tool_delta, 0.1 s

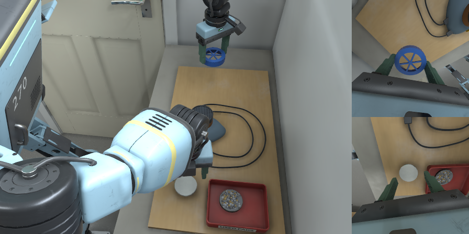R 4 651 340, 0 100 0, 100 -1 5, 70. L 98 583 735, 0 100 0, -85 -1 -53, 75. Base. Camera 1552, -3 77 63, 100 4 0

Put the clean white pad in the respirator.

R502498500501500500500 L500500500500500500491 B500500500
